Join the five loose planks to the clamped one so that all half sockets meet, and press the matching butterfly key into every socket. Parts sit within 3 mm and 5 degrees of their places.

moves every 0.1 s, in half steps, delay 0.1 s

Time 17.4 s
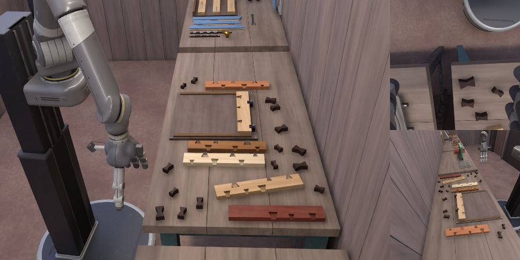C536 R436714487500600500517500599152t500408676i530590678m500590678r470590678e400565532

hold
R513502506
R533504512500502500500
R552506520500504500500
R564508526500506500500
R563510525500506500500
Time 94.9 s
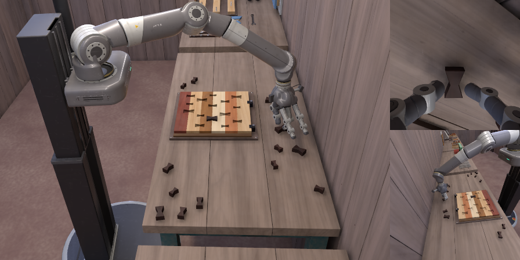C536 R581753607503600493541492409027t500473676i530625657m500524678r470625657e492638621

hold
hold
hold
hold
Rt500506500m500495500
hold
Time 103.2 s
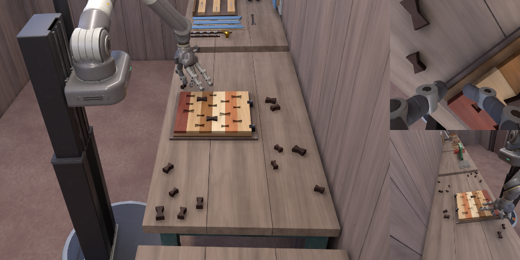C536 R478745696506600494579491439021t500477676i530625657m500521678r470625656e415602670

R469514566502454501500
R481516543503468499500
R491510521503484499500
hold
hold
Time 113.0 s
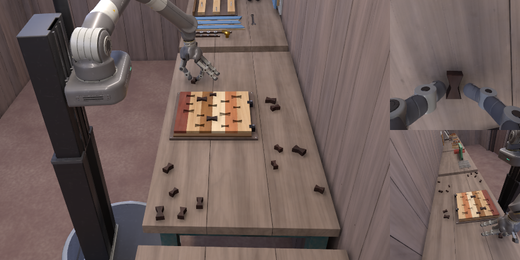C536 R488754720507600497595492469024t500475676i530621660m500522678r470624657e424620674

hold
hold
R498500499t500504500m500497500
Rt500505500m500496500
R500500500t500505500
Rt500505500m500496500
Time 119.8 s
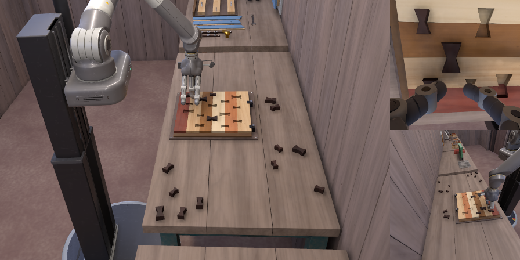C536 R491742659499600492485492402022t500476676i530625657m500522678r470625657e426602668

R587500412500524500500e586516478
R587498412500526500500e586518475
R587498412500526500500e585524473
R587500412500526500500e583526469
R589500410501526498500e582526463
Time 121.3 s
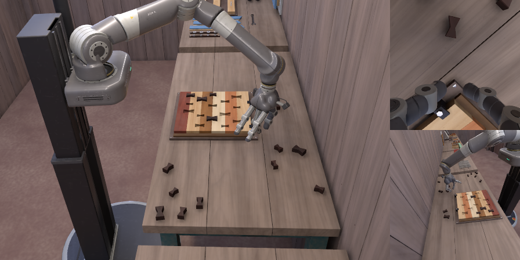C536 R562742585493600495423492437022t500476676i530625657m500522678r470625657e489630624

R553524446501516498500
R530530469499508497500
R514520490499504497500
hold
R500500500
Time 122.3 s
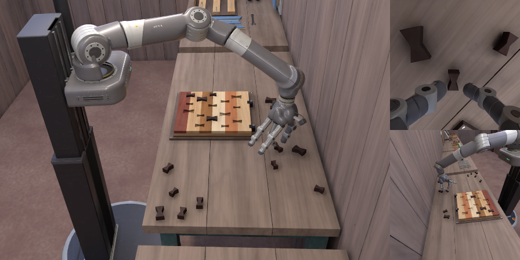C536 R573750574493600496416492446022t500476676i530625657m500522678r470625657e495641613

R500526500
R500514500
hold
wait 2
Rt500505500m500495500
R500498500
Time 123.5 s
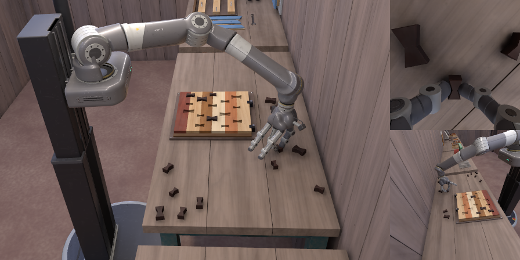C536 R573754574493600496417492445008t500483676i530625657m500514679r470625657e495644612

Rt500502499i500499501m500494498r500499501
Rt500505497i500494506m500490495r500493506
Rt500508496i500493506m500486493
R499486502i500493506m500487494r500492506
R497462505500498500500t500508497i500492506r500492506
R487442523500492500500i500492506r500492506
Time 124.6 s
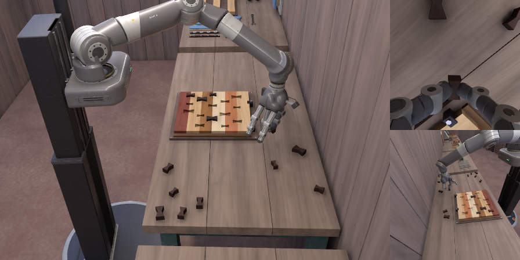C536 R563739593495600494432493427005t500484675i530606671m500512678r470605671e483625633

R444500607499460502500r500493504
R444500607499460502500
R443500608500460500500
R444500607502460501500i500498501
R444502602501462503500e442484548
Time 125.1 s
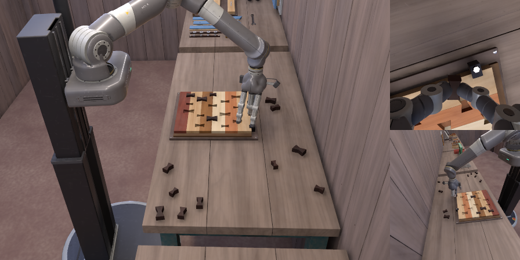C536 R548739623498600493466492406005t500484675i530600674m500512678r470598676e467616650

R449506596499464502500
R457516579499470502500
R472524553502480501500
R485522526502490501500
R494510508
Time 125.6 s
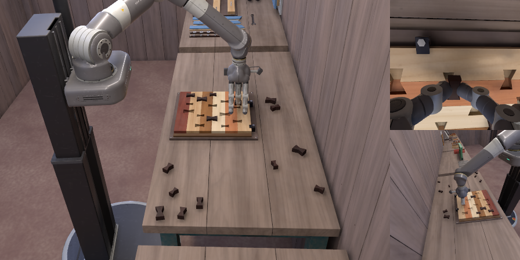C536 R537743644499600492492492401005t500484675i530599675m500512678r470597676e458616658

hold
R500500500
hold
hold
R500504500
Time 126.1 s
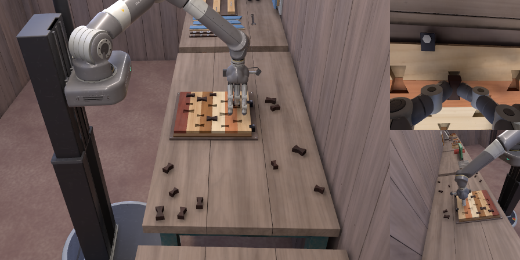C536 R536744644499600492493492401005t500484675i530599675m500512678r470597676e458616658

R501510498
R501512498
R501510498
R500508500501498498500
R500508500
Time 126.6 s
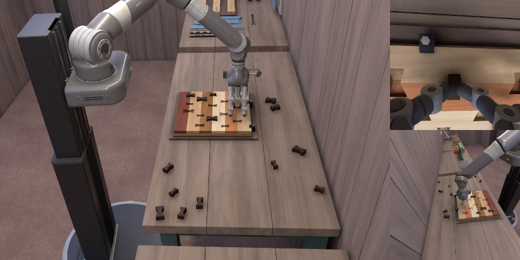C536 R537747644499600492493492401005t500484675i530599675m500512678r470597676e459618658

hold
hold
hold
Rt500504499m500494498
Rt500501500m500499500
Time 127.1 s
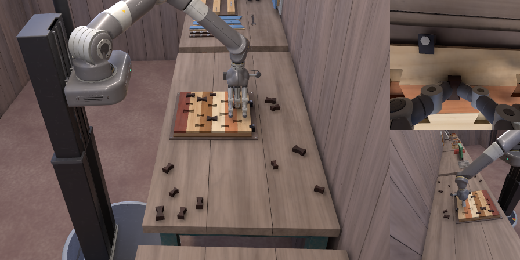C536 R537747644500600493494493400005t500484675i530599675m500512678r470597676e459618658

Rt500498500m500501500
Rt500497500m500502500
Rt500496500m500503500
Rt500494500i500507496m500506499r500508496
Rt500494501i500515491m500506500r500516491
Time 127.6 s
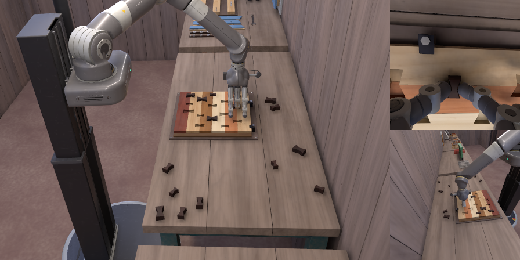C536 R537747644500600493494493400012t500480675i530600675m500516678r470599675e459618658

Rt500494501i500520487r500516490
Rt500494501r500512492
Ri500511491r500506495
R498496499t500495501i500507494r500507495
R499486497i500505495
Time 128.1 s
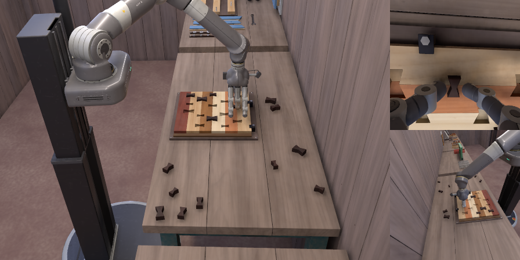C536 R536747644500600493493493400022t500474676i530621660m500520678r470614666e459618658

R500480493t500501500i500503497r500505496
R498478484t500504500i500502498r500505496
R498484477r500505496
R499494476r500505496
R501504481r500505495
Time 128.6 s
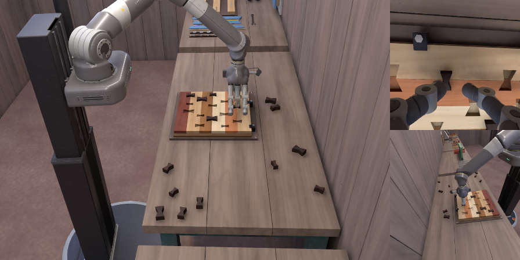C536 R536743640500600493494493400020t500477676i530624657m500520678r470620661e459613656

R499510490r500504496
R499512497r500504496
R500510500
R500506500
hold
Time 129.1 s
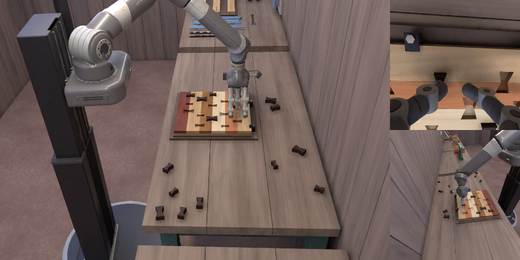C536 R536745639500600493494493400019t500478676i530624657m500520678r470621661e460614656

hold
R504492486497506501500t500498500m500501500
R508482469497514501500
R521484439500526500500t500499500
R530492412500538500500
R536498395500546500500e547520466
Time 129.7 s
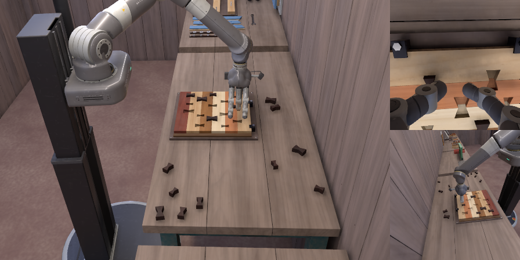C536 R539742629498600492479492403021t500476676i530624657m500521678r470621661e465614652

R537500390500548500500e550524461
R536498387500548500500e555524453
R537498390500550500500
R538500388500550500500
R538500388500548500500
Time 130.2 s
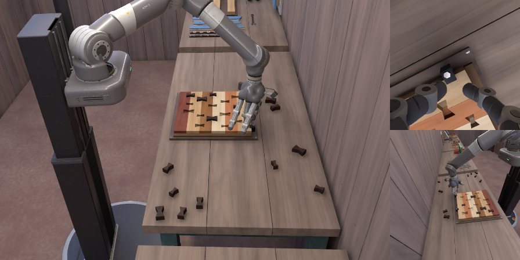C536 R549742599495600494437492423022t500476676i530624657m500521678r470621661e479621638

R537500390500548500500
R535500389498548499500
R535500389499548497500
R536502392501548498500e541538424
R534508398500544500500r500505496
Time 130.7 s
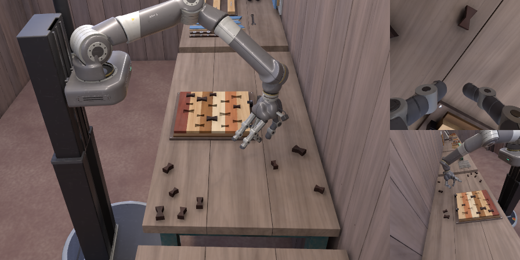C536 R559742568493600497409492460022t500476676i530625657m500521678r470621661e492630618

R530516407498538499500
R521524435499528497500
R513528463499516497500r500501499
R506518487
R501506498500502500500
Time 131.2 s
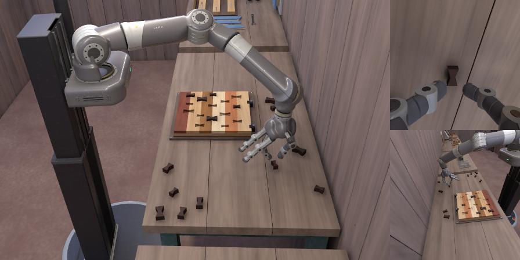C536 R564747550492600499401492486022t500476676i530624657m500521678r470625657e497639604

hold
R498500499
hold
hold
R500514500
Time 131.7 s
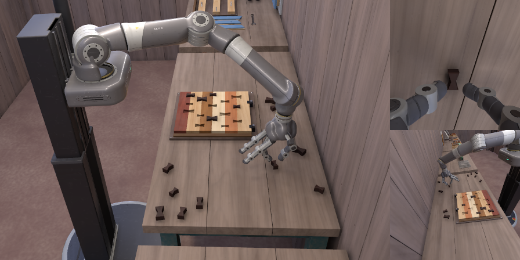C536 R564748550492600499401492487022t500476676i530625657m500521678r470625657e497639604

R500528500
R500532500
R500526500
R500516500
R500504500
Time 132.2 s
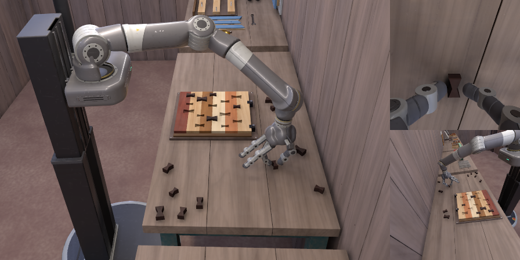C536 R564754550492600499401492487022t500476676i530624657m500521678r470625657e498644602

hold
hold
Rt500504500m500496500
Rt500505500m500495500
Rt500505500m500495500
Rt500505500m500495500
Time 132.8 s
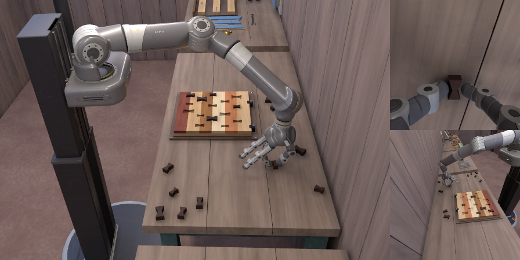C536 R564754550492600499401492487014t500480676i530625657m500517678r470625657e497643603

Rt500505500m500495500
Rt500505500m500495500
Rt500502500m500498500
Rt500503499i500499501m500495498r500499501
Rt500505497i500494505m500490495r500495504
Rt500508496i500493506m500486493r500493506
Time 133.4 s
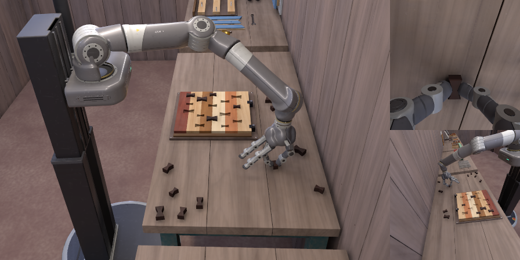C536 R565754550492600499401492487007t500484676i530624657m500514678r470624657e497643603

R500496500i500492506m500487494r500493506
R500474500t500508497i500492506r500492506
R497448505500498500500t500508497i500492506r500492506
R479432524500488500500i500492505r500492506
R457432546500476500500i500492505r500492505e472434575
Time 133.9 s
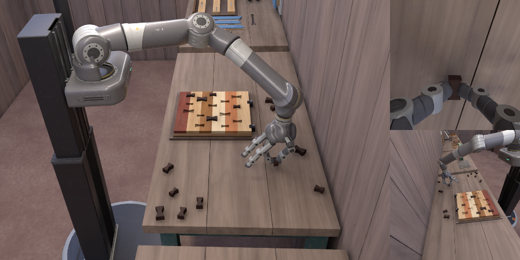C536 R564747550492600499401492485005t500484675i530612666m500512677r470613666e496635607

R437456573500466500500i500492505r500492505e461436592
R424486589499458502500i500492505
R417500596499454502500i500492505m500488495r500494504
R415502595499454502500i500491504r500494503
R414500597499454502500
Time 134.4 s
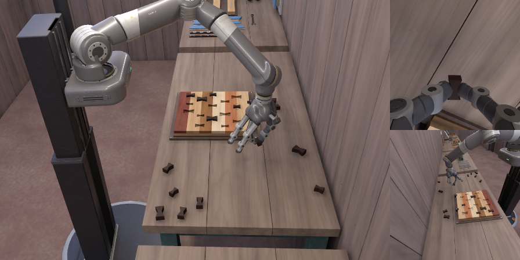C536 R545739572494600496413493451005t500484675i530601674m500512677r470603673e483618632

R415500595499454502500i500495502r500499500
R415500595501454503500r500498501
R416500593501454503500r500497501
R416500593499454502500e423462555
R416500593499456502500e421464551
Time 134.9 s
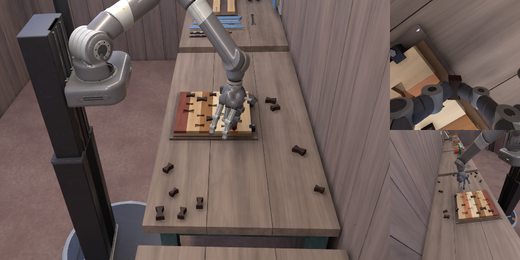C536 R522739599496600494443493418005t500484675i530594676m500512677r470597675e462604649

R415500595501456503500r500498501e420462541
R418500592501454503500
R421502587500456500500
R429506582500462500500
R449520559501472503500
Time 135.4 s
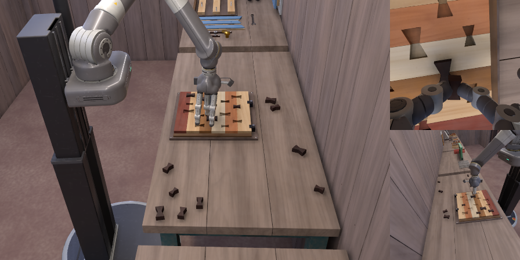C536 R500740624499600492482492402005t500484675i530594676m500512677r470595676e441595658

R471528533501484503500
R488520514502494501500
hold
R498500499
hold
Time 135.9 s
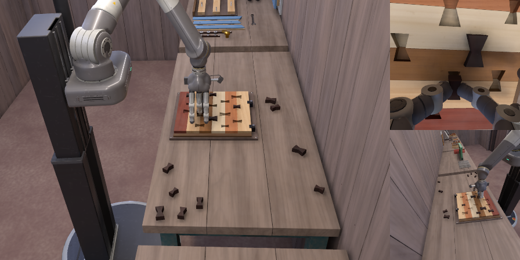C536 R494744631499600492493492401005t500484675i530594676m500512677r470595676e440596660

R500502500500500500500
R501506498
R501510498
R501512498
R500510500
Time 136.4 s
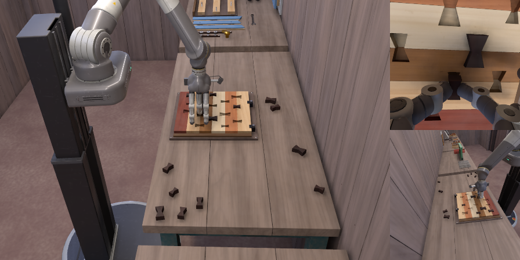C536 R494746631499600492493492401005t500484675i530594676m500512677r470595676e441598660

R500508500
R500506500
R501504498
hold
hold
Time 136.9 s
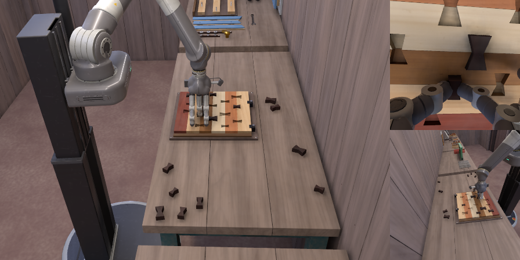C536 R495747631499600492493492401005t500484675i530594676m500512677r470595676e441599660

Rt500506498m500491497
Rt500502499m500497499
Rt500499500m500501500
Rt500498500m500502500
Rt500496500m500503499
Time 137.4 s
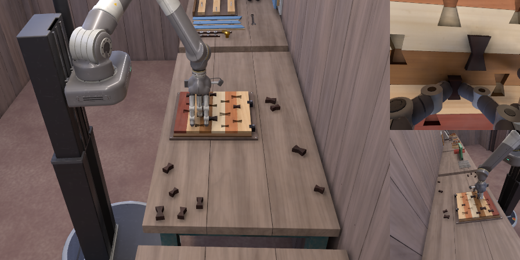C536 R495747631499600492493492401008t500483675i530594676m500515678r470595676e441599660

Rt500495500m500504499
Rt500494500i500514493m500505500r500515492
Rt500494501i500517491r500519489
Rt500494501i500517490r500519489
R498490499t500495501i500516489r500516489
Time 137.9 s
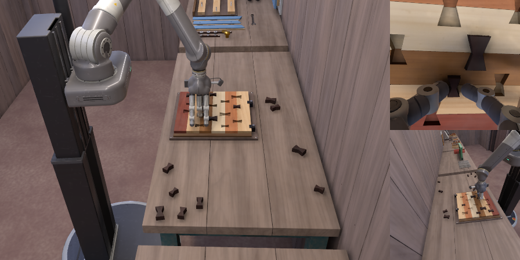C536 R495747631499600492493492401018t500478675i530609669m500520678r470612667e441599660

R498482496t500495501i500514490r500512491
R499478487t500500501i500511492
R501480481t500502500i500506495r500504496
R501490477r500503497
R499500476r500503497
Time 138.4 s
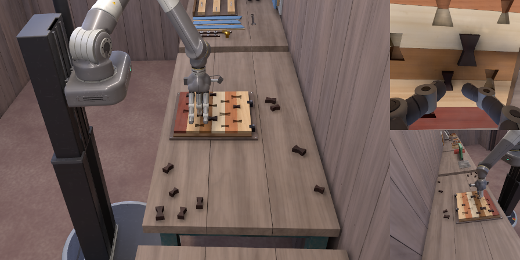C536 R494743627499600492493492401020t500476676i530623659m500520678r470621660e441595658

R498506484i500502498r500505496
R499510494t500501500e504510505
R500512500i500503497r500503497
R502510501
hold
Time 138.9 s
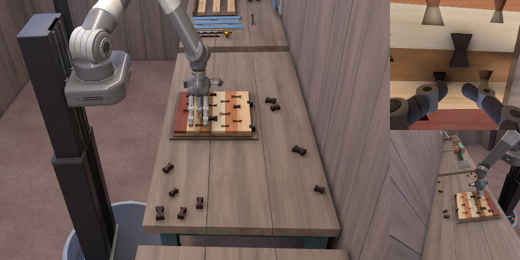C536 R494745625499600492493492401018t500478675i530622659m500520678r470625657e443596658

hold
R499498480498496499500t500498500m500502500
R496492459498490499500
R493494428500484500500t500498500
R489498401500478500500
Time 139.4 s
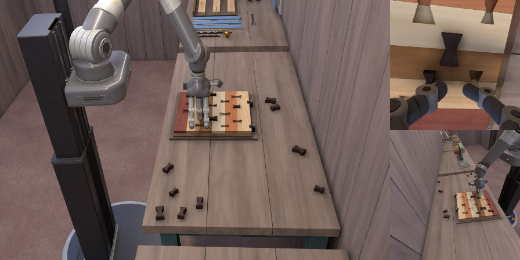C536 R493744616500600492501492400021t500477676i530622659m500521678r470625657e448593653

R488502391500474500500e570478431
R486504390500472500500e569484428
R486504390500472500500e566492429
R488504391500474500500e562502435
R488504391500474500500
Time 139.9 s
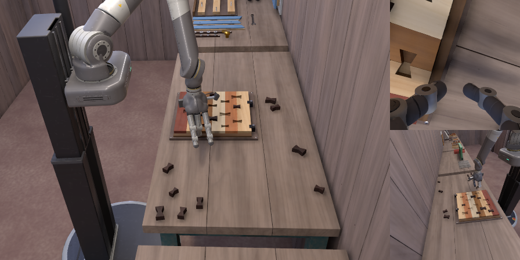C536 R489745586502600493526493404022t500476676i530622659m500522678r470625657e466589633

R485504389499472502500
R481504387497470501500
R479504387498470499500
R471504387500472500500
R467504387500472500500
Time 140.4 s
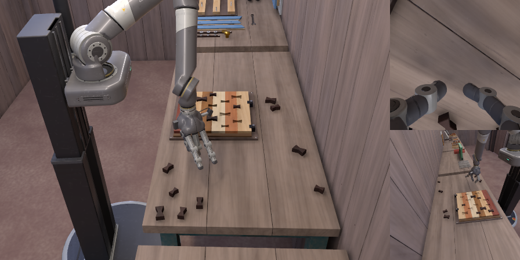C536 R483746556504600494551493414022t500476676i530622659m500522678r470625657e481596616

R463504386498470499500
R458504390498470499500
R456504396500472500500
R457504402500474500500
R462504420498478499500
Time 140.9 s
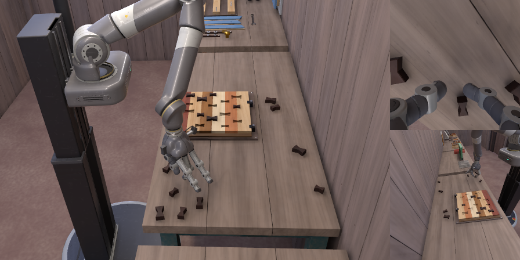C536 R472747526506600495572493431022t500476676i530622659m500522678r470625657e492605591

R472502441498484499500
R483500467499490502500
R494500487
R499500497
hold
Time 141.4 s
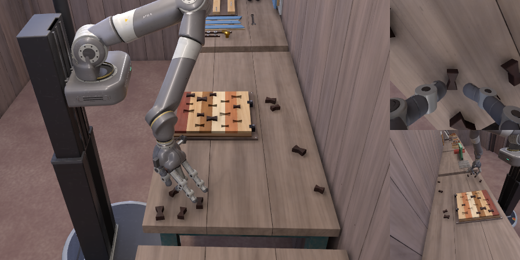C536 R468748518506600495577493437022t500476676i530622659m500522678r470625657e494607582

hold
R500510500
R499524502
R499530502
R499528502
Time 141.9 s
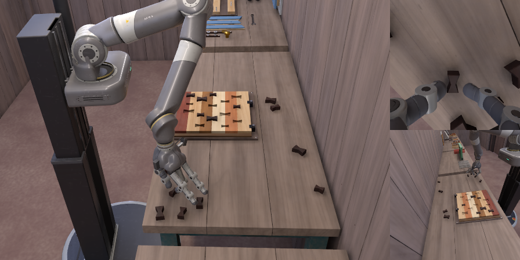C536 R467752518505600495577493437022t500476676i530622659m500522678r470625657e495611582

R499520502
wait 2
R500500500
hold
Rt500505500i500502498m500496500
hold
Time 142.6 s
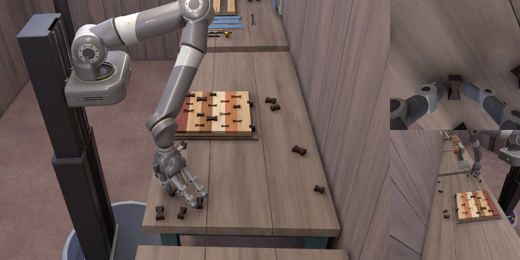C536 R467755518506600495577492437021t500477676i530622659m500521678r470625657e496614581

Rm500496500
Rt500505500i500503497m500496500
Rt500504500m500496500
Rt500504500m500496500
Rt500504500m500496500
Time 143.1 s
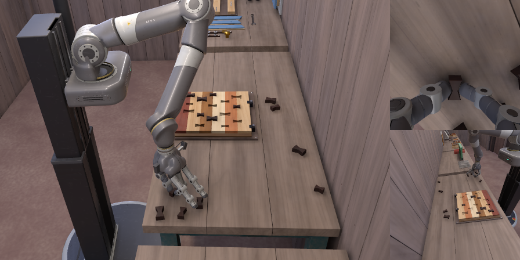C536 R467755518506600495577492437008t500484676i530621661m500515678r470625657e496614581

Rt500499500m500499500
Rt500502499i500503497m500495498r500499501
Rt500505498i500499500m500491496r500493506
R500494500t500509497i500496504m500487495
R502472504i500494505m500489496r500492506
R507450512501504498500i500494504m500489496r500492506
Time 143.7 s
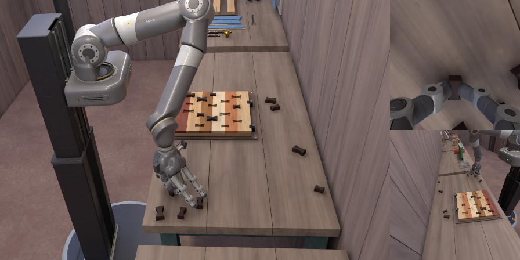C536 R467752518506600495577492437005t500485675i530616665m500513677r470618662e495611582

R518438538500508500500t500508497i500494504m500488495r500492506
R532438564500512500500i500495504r500492505
R544458586500518500500i500493504r500492505
R549482600500522500500i500493504r500492505
R552496606501522503500i500495503r500492505
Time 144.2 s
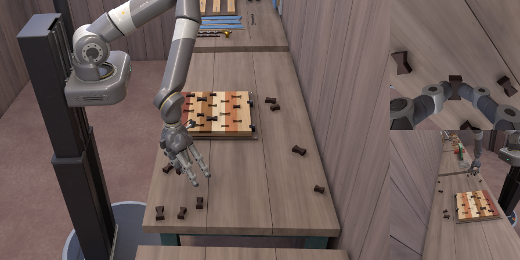C536 R477739537506600494567492427005t500485675i530605672m500513677r470606670e485595603

R550500610502522501500i500495503r500492505
R541500611500522500500i500495502r500493504e450486594
R533500613500522500500e445488591
R526500616501522498500
R518500618503524499500i500496502
